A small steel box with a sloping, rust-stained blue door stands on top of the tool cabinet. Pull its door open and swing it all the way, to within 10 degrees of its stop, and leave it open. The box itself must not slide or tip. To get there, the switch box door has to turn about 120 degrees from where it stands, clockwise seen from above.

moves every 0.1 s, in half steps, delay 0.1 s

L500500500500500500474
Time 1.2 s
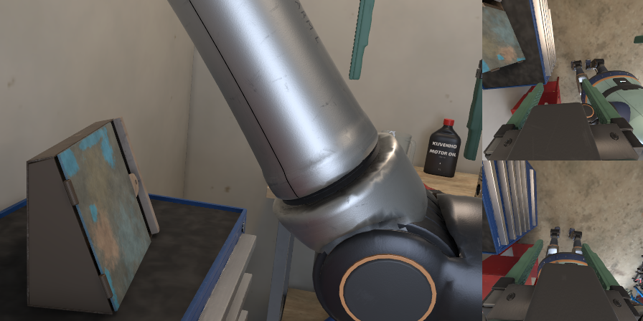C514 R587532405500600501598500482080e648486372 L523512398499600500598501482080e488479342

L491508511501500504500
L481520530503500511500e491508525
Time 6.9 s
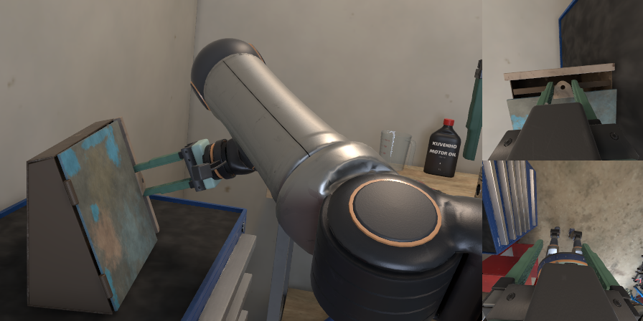C514 R586532405500600501598500482080e648486372 L463574479413539529540591497037e500514402

L567474482501506499497e496486493
L567474476e500484492
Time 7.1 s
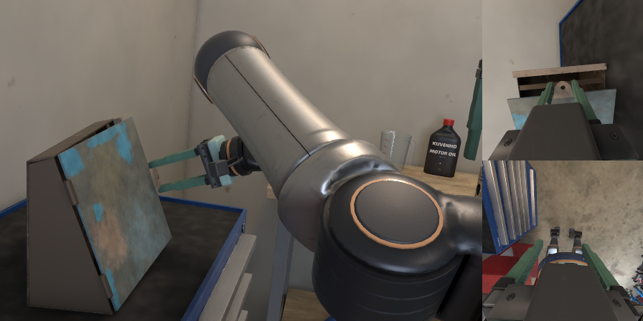C514 R587532405500600501598500482080e648486372 L470571478413539531540591497037e500512401

L565474472500504500500e507478493
L565476469503504500497e510474493
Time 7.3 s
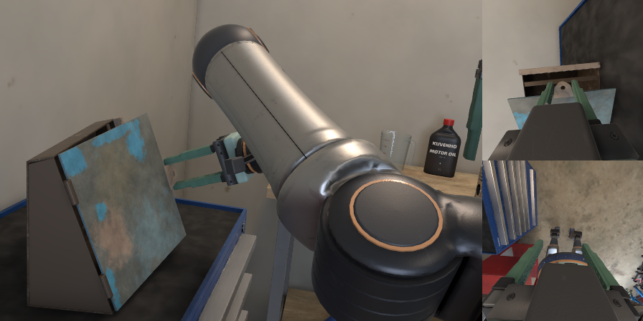C514 R587532405500600501598500482080e648486372 L477568476414539533541591497037e500510400

L561476465503504500497e510474493
L560478461501504499497e510474490
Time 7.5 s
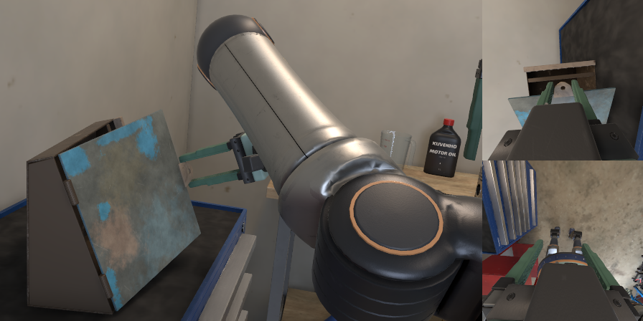C514 R587532405500600501598500482080e648486372 L484565473415539535540592497037e501507399

L558478457500502500497e510476490
L554480452500502500497
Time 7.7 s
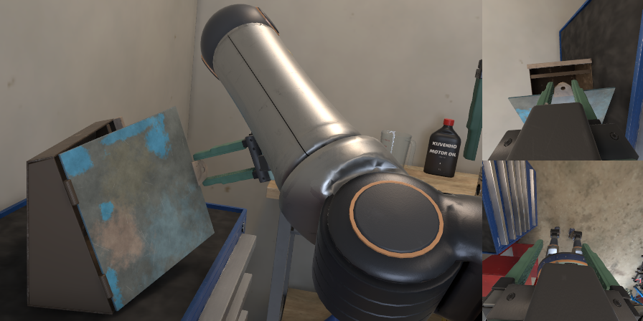C514 R587532405500600501598500482080e648486372 L491563469415539537540591497036e502504398

L551480449500502500500
L546484449500502500500
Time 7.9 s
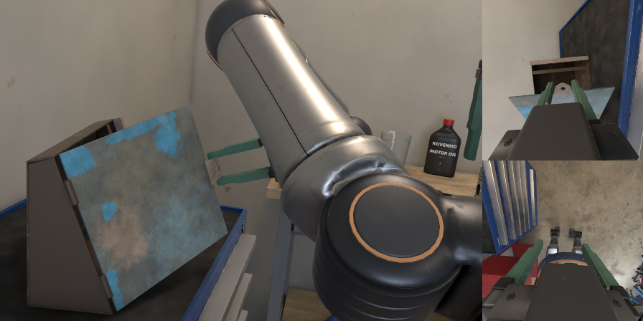C514 R587532405500600501598500482080e648486372 L497561464416538538540591497037e503502397

L540486449500502500497e500488492
L534488455500502500500e497496494
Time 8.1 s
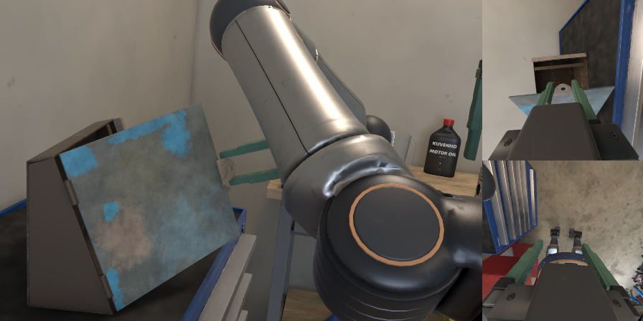C514 R587532405500600501598500482080e648486372 L502559458416538539540592497037e504499396

L523492466e497498497
L513496479500500500500
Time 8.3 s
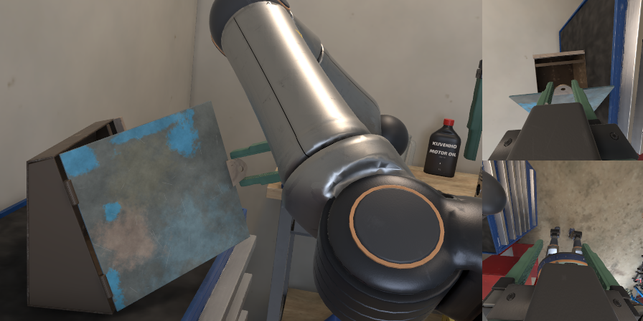C514 R587532405500600501598500482080e648486372 L506557453416538540540592497037e503499395

hold
hold
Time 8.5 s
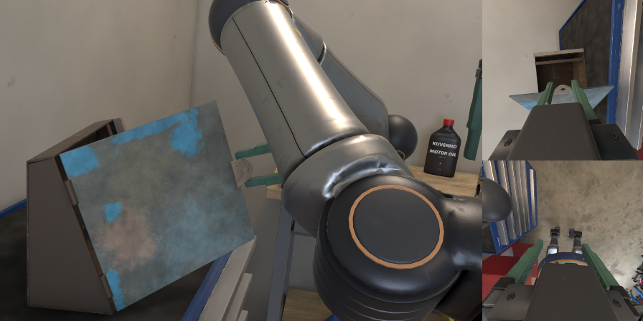C514 R587532405500600501598500482080e648486372 L507556451417538540540592497037e503498395

hold
L500502500500500500522
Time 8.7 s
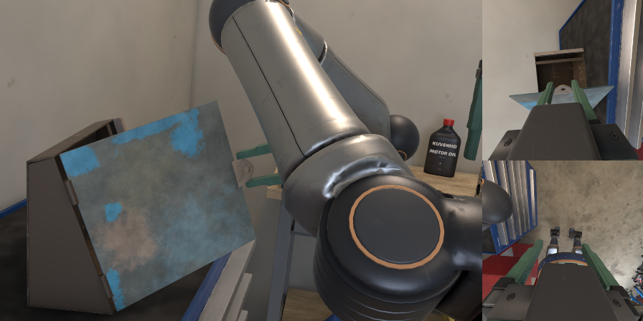C514 R587532405500600501598500482080e648486372 L507556451417538540540592497036e503498395

hold
hold
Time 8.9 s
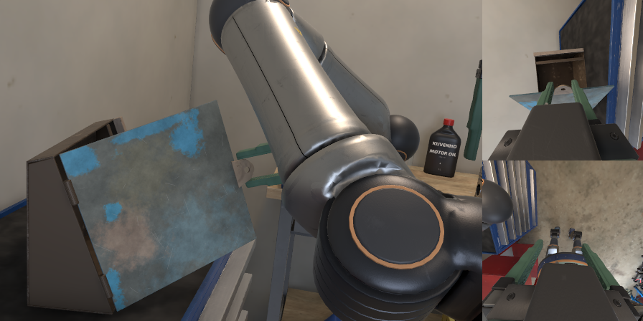C514 R587532405500600501598500482080e648486372 L507556450417538540540592496041e503498395

hold
hold
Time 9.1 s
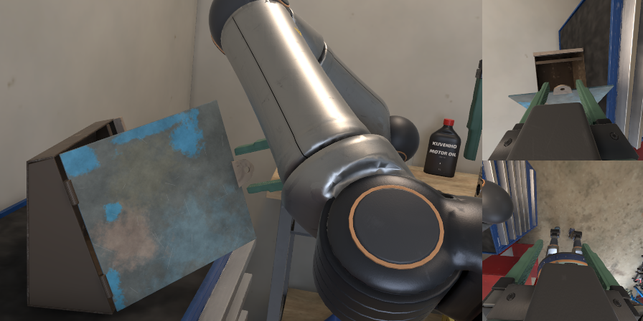C514 R587532405500600501598500482080e648486372 L507557450417538540540592496058e503498395

hold
L497500503499498499500
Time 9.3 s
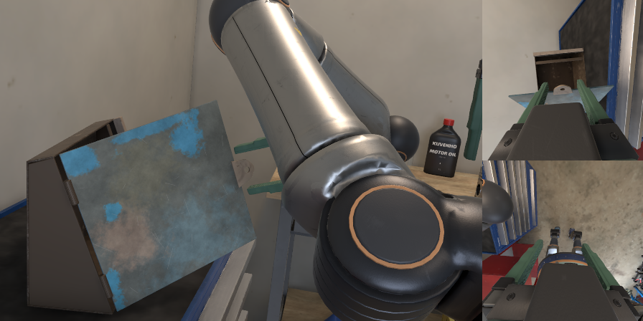C514 R587532405500600501598500482080e648486372 L507557450417538540540592497058e503498395

L480506514496488499500
L463514522493478496500
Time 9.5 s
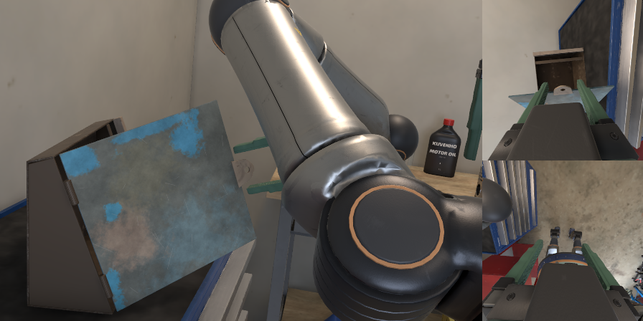C514 R587532405500600501598500482080e648486372 L507557451416539538541591497058e503498395

L456520515490474493500
L453522504489470491500
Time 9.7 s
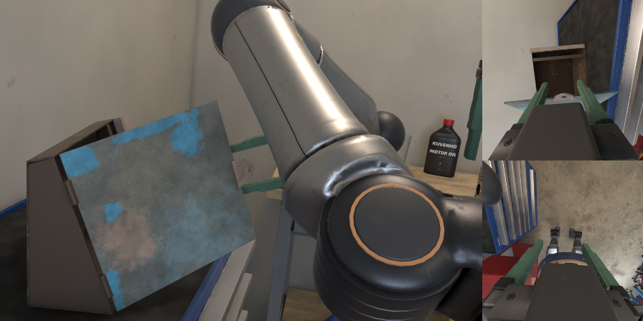C514 R587532405500600501598500482080e648486372 L502558454414541529542591498058e504500396

L459520496489470491500
L466518494490474490500
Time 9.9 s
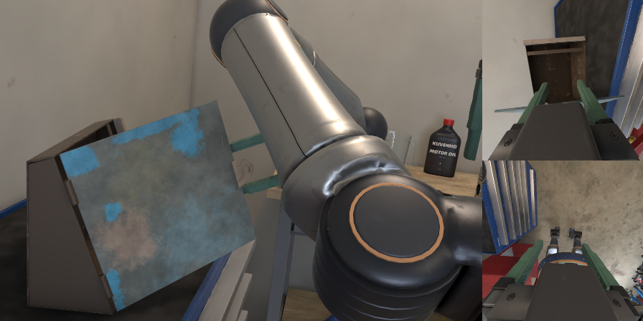C514 R587532405500600501598500482080e648486372 L497561453412545517545589499058e504502398

L475514497492480491500
L483510494494486494500
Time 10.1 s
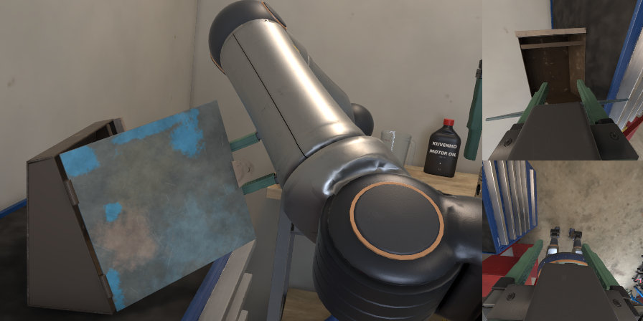C514 R587532405500600501598500482080e648486372 L493563453413548507549587500058e504504399

L503502483499494496500e490504499
L520496469504500496500e485496490
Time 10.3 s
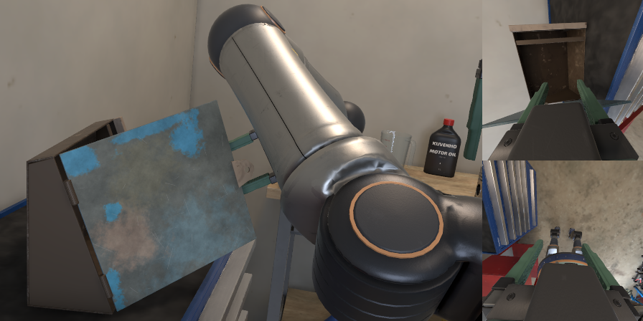C514 R587532405500600501598500482080e648486372 L492564452413550502550587501058e503505399

L534494452506504494500e482486482
L541494434506504494500e480482477
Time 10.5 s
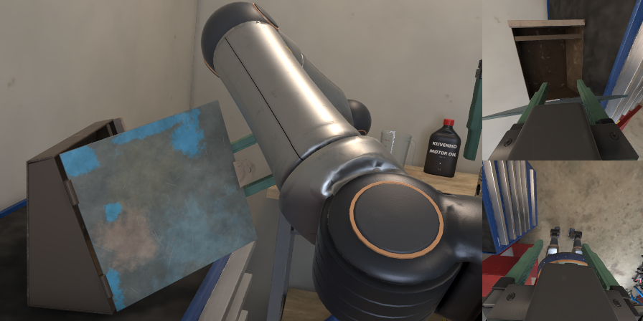C514 R587532405500600501598500482080e648486372 L494563450414551503551586502059e502505398

L539494425507504493500e482476473
L532494424507502493500e489466469
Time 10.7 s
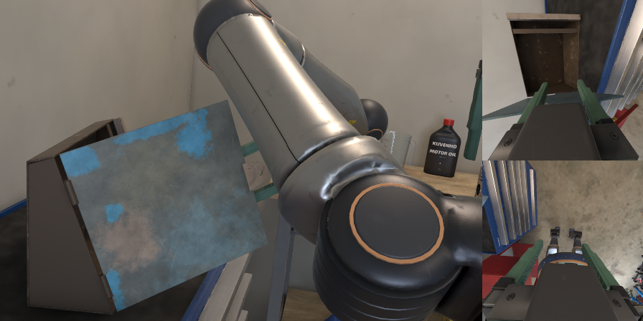C514 R587532405500600501598500482080e648486372 L500562441416554507554584503059e499503396

L526494421506498492500
L520494418506496492500
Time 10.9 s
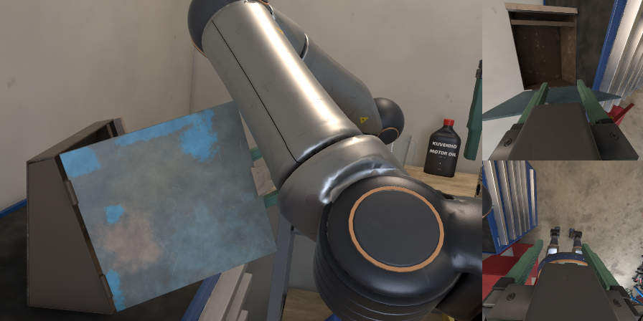C514 R587532405500600501598500482080e648486372 L503561432418556509556583505059e498499392

L512496418503494492500
L506498415503494492500e483474463
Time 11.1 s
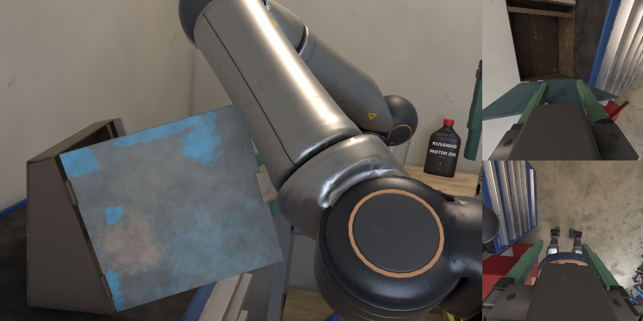C514 R587532405500600501598500482080e648486372 L505561423419558509559580507058e496497389

L499500414501492490500e480474457
L493502414501490490500e478478455
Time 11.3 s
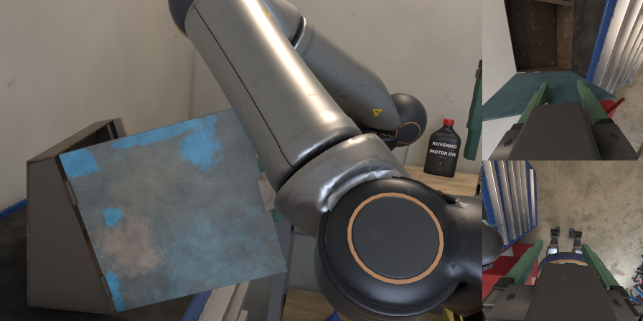C514 R587532405500600501598500482080e648486372 L506561414421561508561579509058e494494385

L488504419500488492500e476484453
L485506428500490492500e472492457
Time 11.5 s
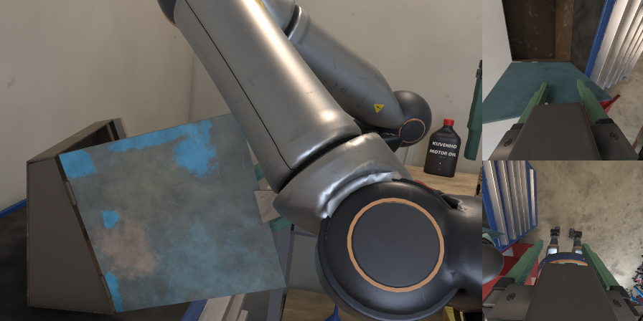C514 R587532405500600501598500482080e648486372 L505561405423564506564576512059e491492380

L486506446499492493500e478492463
L488506462499492496500e492488469
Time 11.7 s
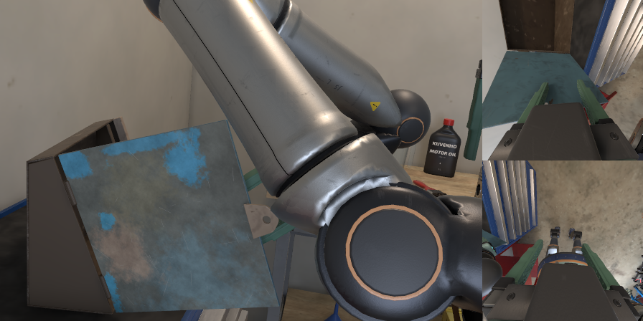C514 R587532405500600501598500482080e648486372 L503561398425566503566574514059e488491375

L494504480e499490482
hold
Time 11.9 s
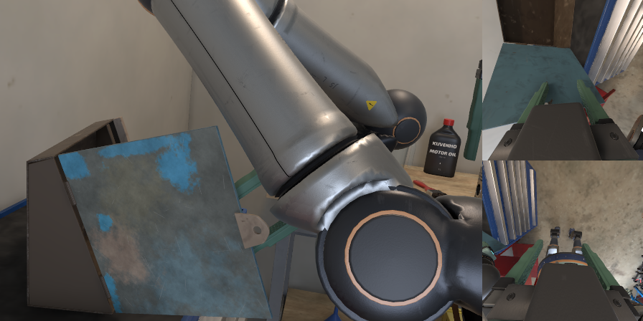C514 R587532405500600501598500482080e648486372 L502562395426567501566573515059e487490371

L500498500500500500500
hold
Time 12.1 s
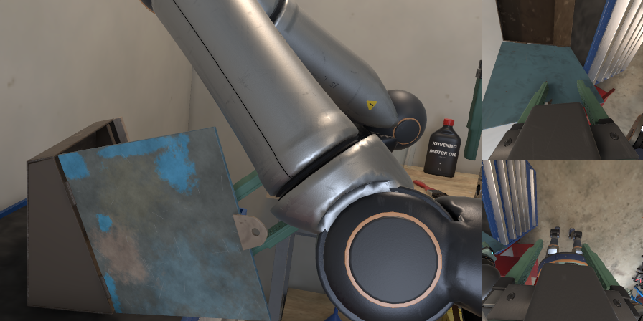C514 R587532405500600501598500482080e648486372 L502562394426567501566573515058e487489371

L501498507
L514494540
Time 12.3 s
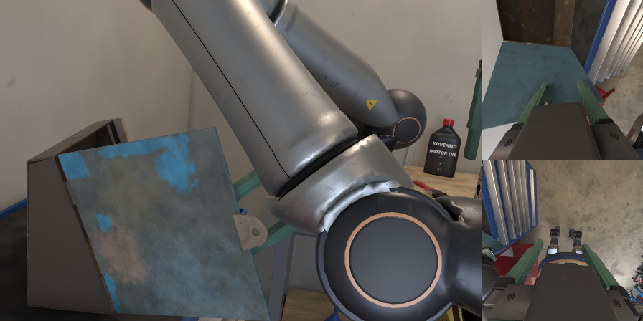C514 R587532405500600501598500482080e648486372 L502562394426567501566573515058e487489371

L529488575
L532486584
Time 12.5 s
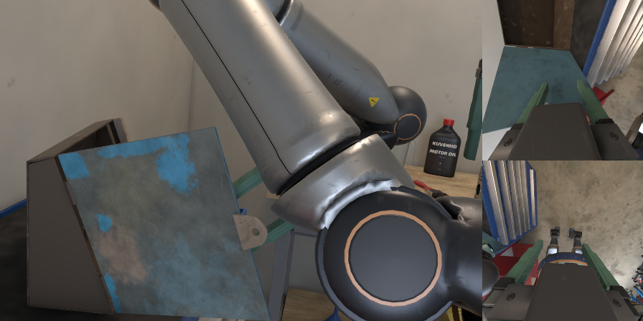C514 R586532404500600501598500482080e648486372 L504561400426567501566573515058e489489372

L526488569
L514494540
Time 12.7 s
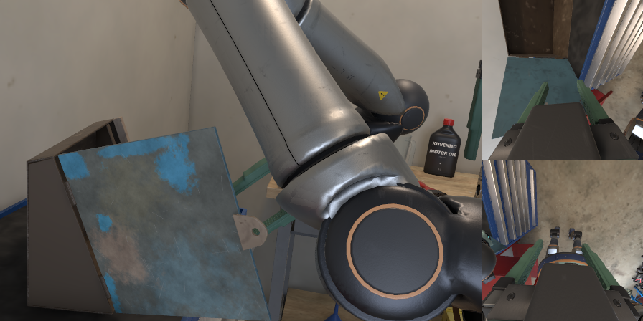C514 R587532405500600501598500482080e648486372 L507560409426567500566574515058e494488377

L506498514
hold
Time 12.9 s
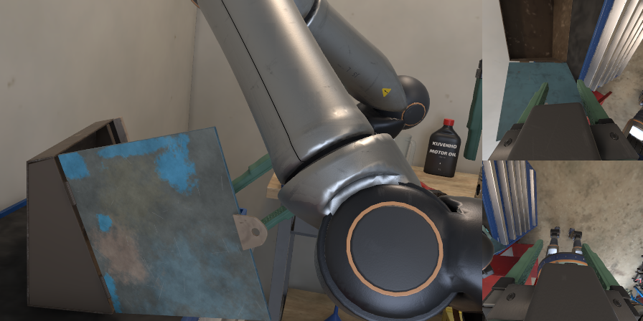C514 R587532405500600501598500482080e648486372 L508559412426567500566574515058e497487380

L500500500
L500500500501500499500
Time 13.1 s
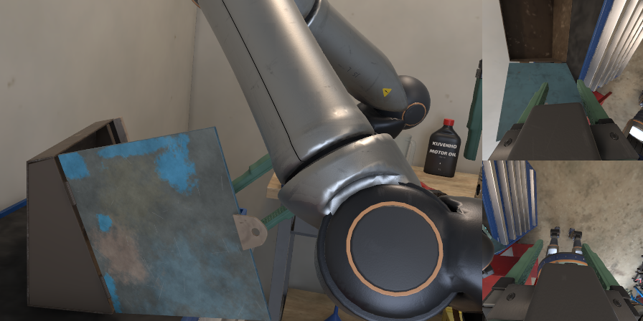C514 R587532405500600501598500482080e648486372 L509559412426567501566573515058e497487380

hold
hold
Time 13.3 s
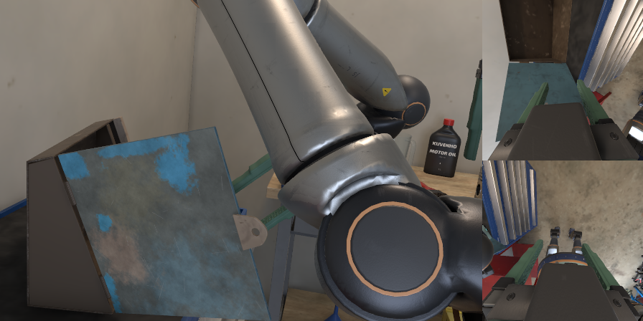C514 R587532405500600501598500482080e648486372 L509559412426567501567573516058e497487380

hold
hold
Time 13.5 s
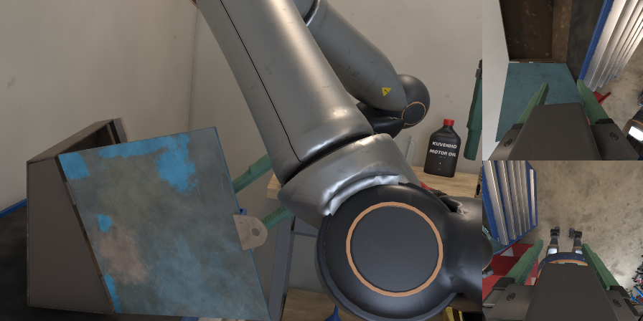C514 R587532405500600501598500482080e648486372 L509559412426567501567573516058e497487379

hold
hold
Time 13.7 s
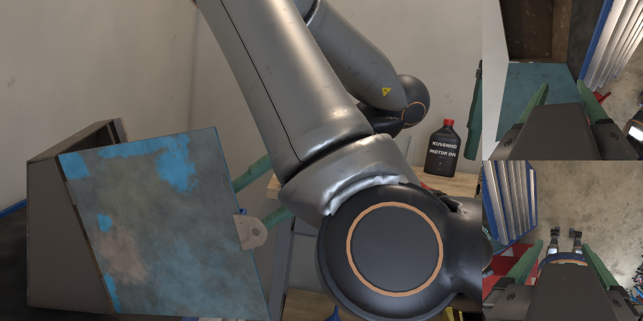C514 R587532405500600501598500482080e648486372 L509559412426567501567573516058e497487379

hold
hold
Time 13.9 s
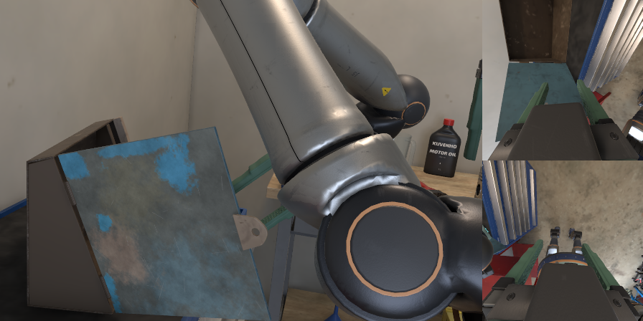C514 R587532405500600501598500482080e648486372 L509559412426567501567573516058e497487379

hold
hold
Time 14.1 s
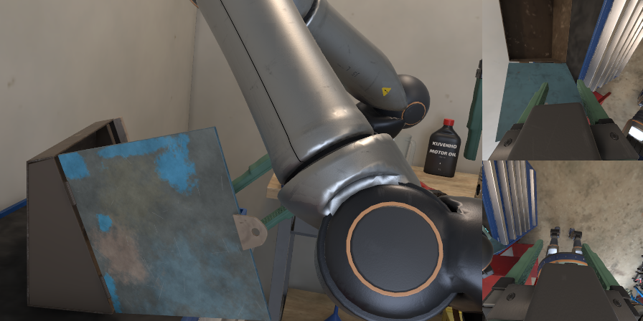C514 R587532405500600501598500482080e648486372 L509559412426567501567573516058e497487379

done
